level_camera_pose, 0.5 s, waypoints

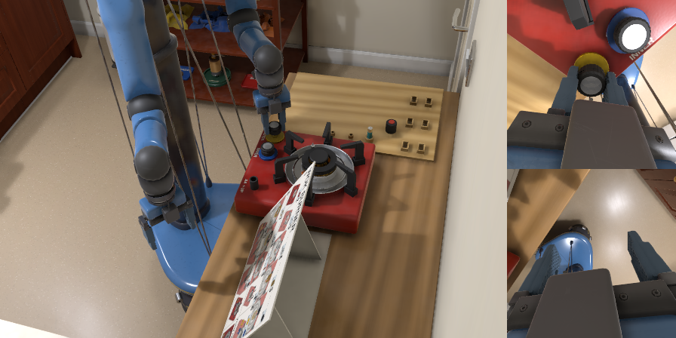R -286 1113 893, 1 100 -5, -83 -2 -55, 94. L -35 1151 1288, 1 100 -7, -97 0 -24, 36. Base. Camera 1259, -6 71 70, 100 8 0
R429778473501600495417498445094 L491788572501600493403500476036 B500500500

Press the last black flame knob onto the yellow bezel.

L491792572501600493403500476027
